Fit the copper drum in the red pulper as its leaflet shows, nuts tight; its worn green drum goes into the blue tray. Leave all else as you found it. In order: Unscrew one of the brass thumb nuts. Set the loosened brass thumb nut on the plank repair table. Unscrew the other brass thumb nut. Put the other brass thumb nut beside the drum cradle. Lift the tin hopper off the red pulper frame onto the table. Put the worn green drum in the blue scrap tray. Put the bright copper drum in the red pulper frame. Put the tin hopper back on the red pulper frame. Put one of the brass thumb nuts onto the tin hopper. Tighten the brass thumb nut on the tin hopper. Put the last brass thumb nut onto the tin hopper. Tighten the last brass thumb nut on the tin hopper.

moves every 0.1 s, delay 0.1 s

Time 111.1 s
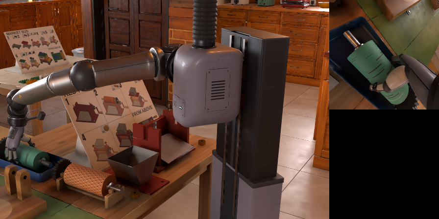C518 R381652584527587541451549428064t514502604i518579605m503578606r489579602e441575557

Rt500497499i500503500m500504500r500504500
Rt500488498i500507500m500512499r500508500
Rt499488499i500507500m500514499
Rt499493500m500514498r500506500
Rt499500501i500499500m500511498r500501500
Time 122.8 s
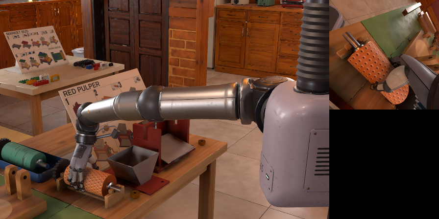C518 R444650537519594529451535420060t513505605i517578606m504578605r489578602e495577496

R500457499
R501444499500501502500t502550482
R503431499498504502500
R504425502496507503500
R508421504495509504500
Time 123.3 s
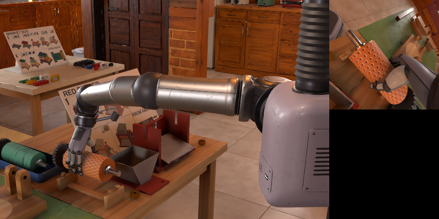C518 R444631537518595527448532421060t515506605i517579606m503578605r489578602e493564492

R514421506494511505500
R523426508493514507500
R533434510491517508500t500550482
R543445512490520510500
R551454514490521510500
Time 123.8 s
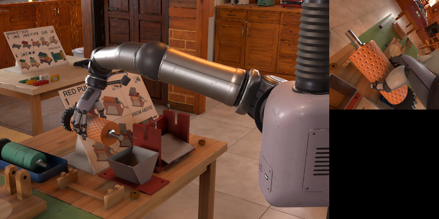C518 R452605541513598513431519430060t514506605i517579606m503578605r489578602e496545489

R558465514491522511500
R562474514492522512500
R565483516492522513500
R565489519492522513500
R560493523493522514500
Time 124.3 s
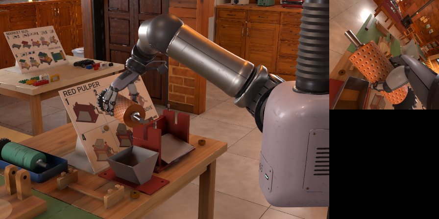C518 R473597546500600501413501451060t514506605i517578606m503578605r489578602e502533489

R553495527495522514500
R545496530496522514500
R539496533497522514500
R534496536497522514500
R530496539497521515500
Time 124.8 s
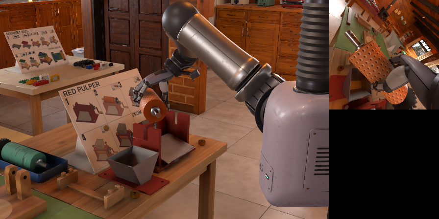C518 R492596559478598496404478482060t514506605i517578606m503578605r489578602e512527502

R524495545499521515500t500550482r502489500
R518496550500522515500
R511497555501522515500
R505499557502522515500
R501502556503522515500
